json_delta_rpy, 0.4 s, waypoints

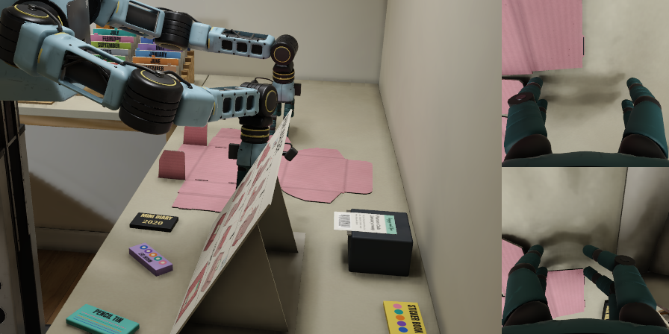R 491 -154 32, -3 -15 -99, -18 -97 16, 55, tips 19 -66 131, 19 4 129, -19 4 129, -19 -68 130. L 588 367 33, 2 15 -99, 18 97 15, 112, tips 19 66 131, 19 -68 131, -19 -68 130, -19 66 131. Base. Camera 451 -1452 655, 3 92 -39, 100 -2 3

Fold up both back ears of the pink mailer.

{"right": {"position": {"x": 0.2, "y": 1.8, "z": -4.0}, "rotation": {"roll": 0.0, "pitch": -0.1, "yaw": 0.0}, "grip": 0.50, "thumb": {"thumb_x": 0.0, "thumb_y": 4.4, "thumb_z": 0.5}, "index": {"index_x": 0.0, "index_y": 10.0, "index_z": 2.0}, "middle": {"middle_x": 0.0, "middle_y": 10.0, "middle_z": 2.0}, "ring": {"ring_x": 0.0, "ring_y": 6.3, "ring_z": 0.4}}, "left": {"position": {"x": -1.3, "y": -2.6, "z": -4.3}, "rotation": {"roll": 0.1, "pitch": -0.2, "yaw": 0.0}, "index": {"index_x": 0.0, "index_y": 1.2, "index_z": 0.6}, "middle": {"middle_x": 0.0, "middle_y": 1.3, "middle_z": 0.6}}, "base": {"forward": 0.0, "left": 0.1, "turn_left": 0.0}}
